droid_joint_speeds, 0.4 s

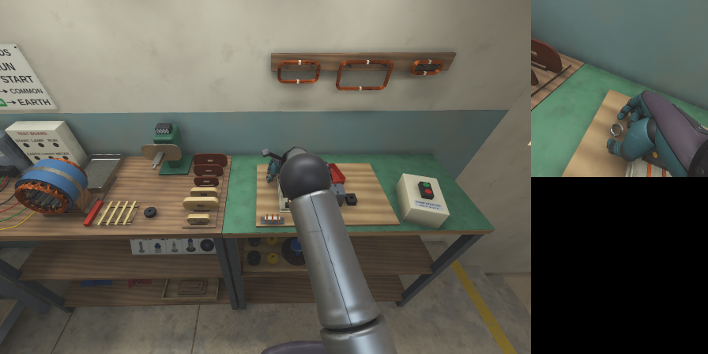R joints -19 64 -21 62 -109 -30 143, 761 185 34, -3 37 -93, 100 7 0, 23, tips 15 20 124, 15 74 125, 6 43 74, -10 40 66, -21 39 60. Torso joints 659. Camera 26 159 729, 72 4 -69, 6 -100 0

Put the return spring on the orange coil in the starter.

[0.01, 0.01, 0.01, 0.00, 0.02, 0.01, -0.02, 0.78, 0.000, 0.007, 0.000, 0.001, -0.006, 0.000, 0.000, 0.000, 0.000, 0.000, 0.000, 0.000, 0.000, 0.000, 0.000, 0.000]
